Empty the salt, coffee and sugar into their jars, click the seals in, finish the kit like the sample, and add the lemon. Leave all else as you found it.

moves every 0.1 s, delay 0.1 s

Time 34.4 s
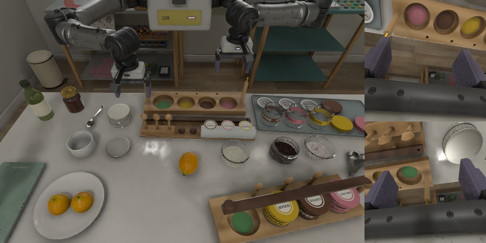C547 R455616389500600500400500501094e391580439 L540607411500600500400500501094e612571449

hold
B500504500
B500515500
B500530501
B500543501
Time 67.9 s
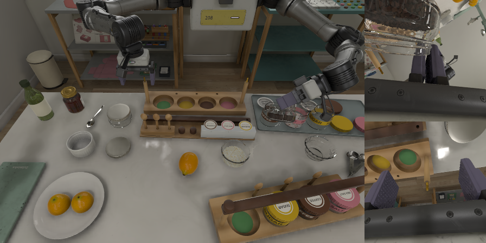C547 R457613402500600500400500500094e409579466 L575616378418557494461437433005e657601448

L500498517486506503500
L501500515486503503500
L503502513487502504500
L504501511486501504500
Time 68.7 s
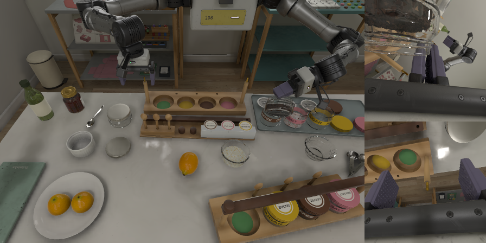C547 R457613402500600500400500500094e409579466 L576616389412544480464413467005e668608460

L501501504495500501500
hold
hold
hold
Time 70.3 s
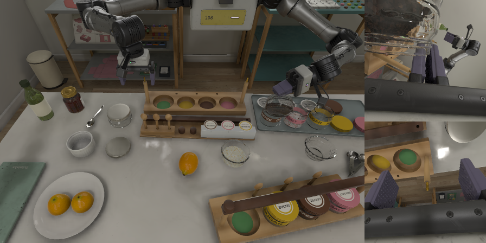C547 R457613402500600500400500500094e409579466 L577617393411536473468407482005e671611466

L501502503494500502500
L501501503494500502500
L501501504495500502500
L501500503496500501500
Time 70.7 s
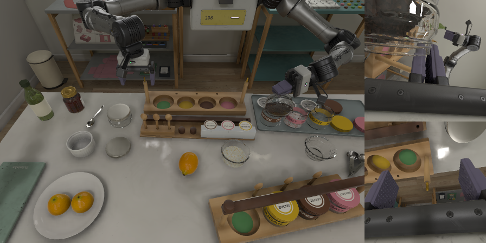C547 R457613402500600500400500500094e409579466 L578618394410531470471405491005e672614469

L501501503496500501500
L501501502496500501500
L501501502496500501500
L501500503496500501500
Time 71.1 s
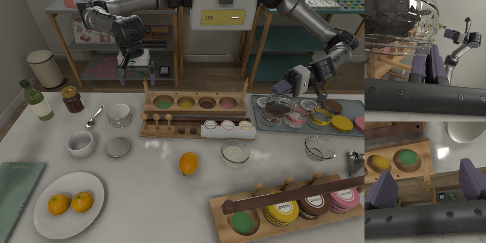C547 R457613402500600500400500500094e409579466 L578619395409528469472404496005e673616472

L501500503496500501500e503499503
L501501502496500501500e502501503
L501501502496500501500
L500500503496500501500
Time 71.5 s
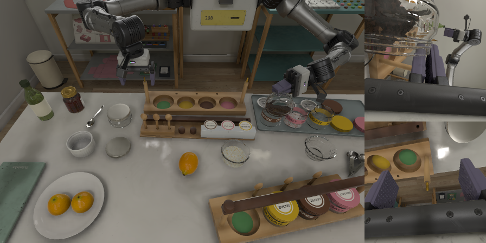C547 R457613402500600500400500500094e409579466 L579619397409525467473404501005e674616473

L501501502496500501500
L501501502496500501500
L501500502497500501500
L500500502496500501500
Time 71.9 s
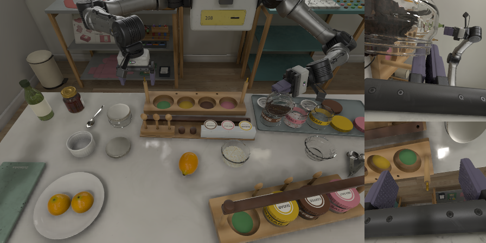C547 R457613402500600500400500500094e409579466 L579619398409522466475403507005e674618475

L500501502496500501500
L500501503496500501500
L501500502496500501500
L501501502496500501500
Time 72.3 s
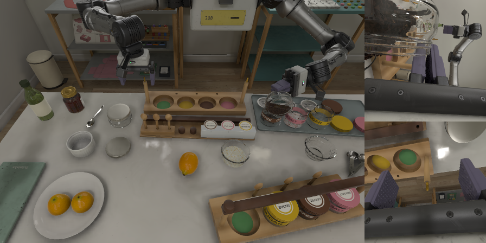C547 R457613402500600500400500500094e409579466 L579620399408519465476404512005e674620477

L501501502496500501500
L501501502496500502500
L501501502497500501500
L501501502497500501500
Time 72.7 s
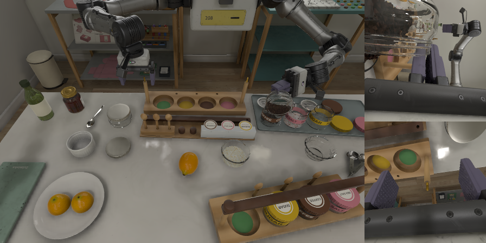C547 R457613402500600500400500500094e409579466 L579620400408515464478404517005e674623479

L501501502496500501500
L500501503496501501500
L500501503496501501500
hold
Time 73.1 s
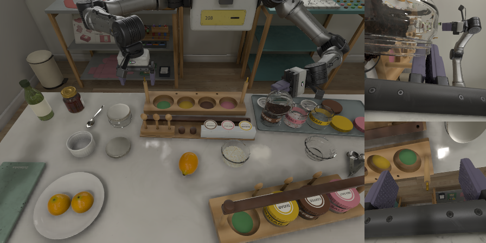C547 R457613402500600500400500500094e409579466 L580621401408512464479405522005e673625481

hold
hold
hold
hold
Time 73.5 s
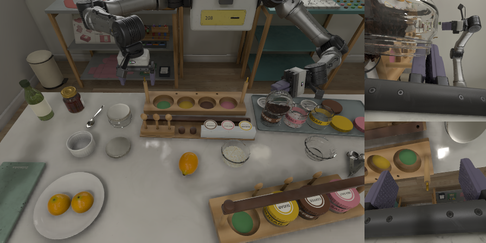C547 R457613402500600500400500500094e409579466 L580621401408511464479405523005e673626482

hold
hold
L500500501498500501500
L501501502497500501500
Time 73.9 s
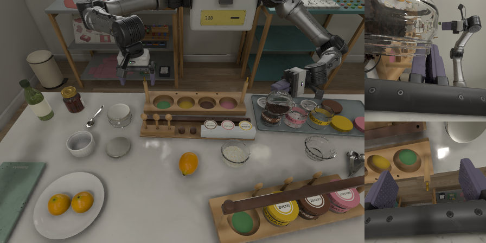C547 R457613402500600500400500500094e409579466 L580621401408511464479405523005e673626482

L500501502496500501500
L500501502496500501500
L501502502496500501500
L501501502496500501500
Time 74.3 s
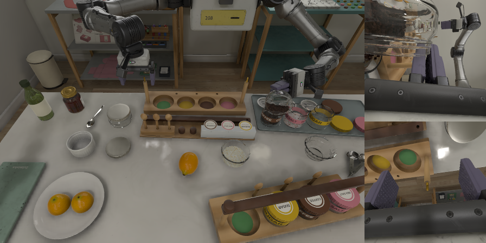C547 R457613402500600500400500500094e409579466 L580622402407508463481406528005e672628483

L500501502496500501500
L500501502496500501500
L501502502496500501500
L501502502496500501500
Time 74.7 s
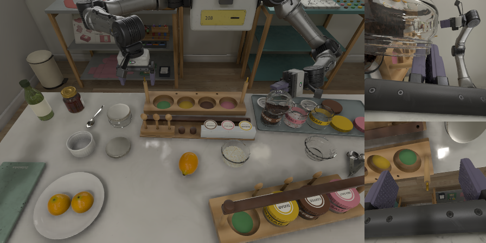C547 R457613402500600500400500500094e409579466 L580623403407504463482407534005e671631485

L501501502496500501500
L500501502496500501500
L500501502496500502500
L500502502497500502500
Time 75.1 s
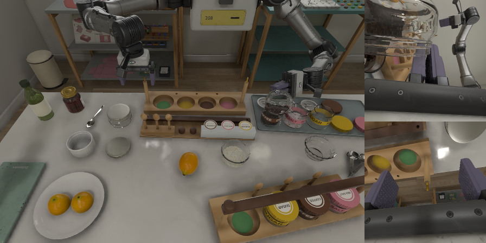C547 R457613402500600500400500500094e409579466 L581623404407501463484409539005e669634488

L501502502496500501500
L501502502496500501500
L501501502496500501500
L500501502496500501500
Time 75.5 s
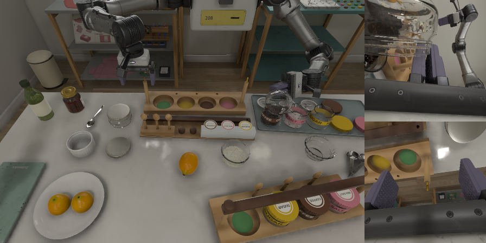C547 R457613402500600500400500500094e409579466 L581624405407497463486411543005e667638490

L500501502496500501500
L501501502496500501500
L501501502496500501500
L500501502496500501500
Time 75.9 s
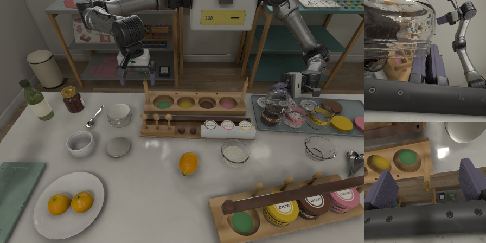C547 R457613402500600500400500500094e409579466 L581625406407494463487413548005e666641492

L500501501496500501500
L501501501496500501500
L501501502496500501500
L501501502496500501500
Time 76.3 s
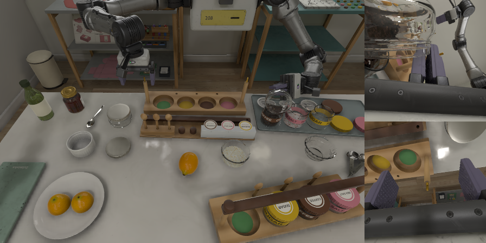C547 R457613402500600500400500500094e409579466 L581625407407490463488416553005e663644494

L500501502496500501500
L500501502496500502500
L500501502495500502500e496505504
L500501502495500501500
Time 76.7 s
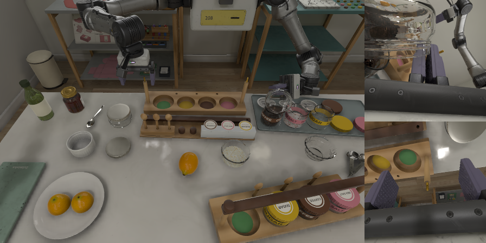C547 R457613402500600500400500500094e409579466 L582626407408486464490419558005e661647496

L501501502496500501500
L501501502496500501500
L500501502495500501500
L500501502495500501500
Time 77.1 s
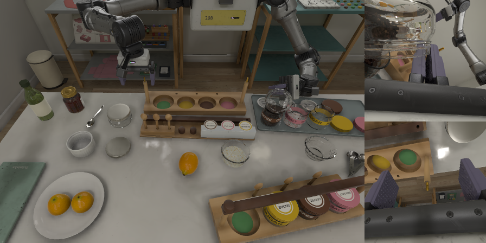C547 R457613402500600500400500500094e409579466 L582627408408483465491423563005e659649497

L500501501497500501500
hold
hold
hold
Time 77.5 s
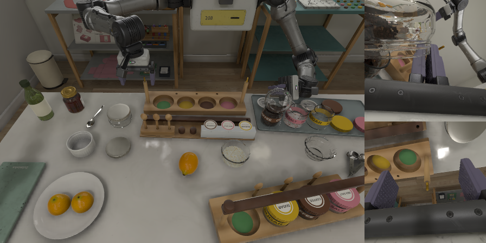C547 R457613402500600500400500500094e409579466 L582627409408481466491425566005e657650498

hold
hold
hold
L500499500e509492497
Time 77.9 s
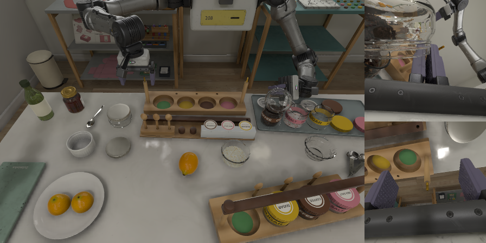C547 R457613402500600500400500500094e409579466 L582627409408481466491425565005e657650498

Le519483494
Le522478492
Le520478491
Le519478491
